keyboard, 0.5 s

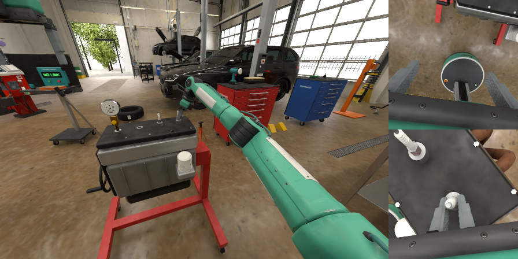R -90 297 713, -44 90 6, 15 1 99, 16. L -401 -1 363, 0 100 0, 95 0 32, 110. Camera 335, 0 47 88, 100 0 0

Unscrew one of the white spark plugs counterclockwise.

R> a1 f1 q2 x16
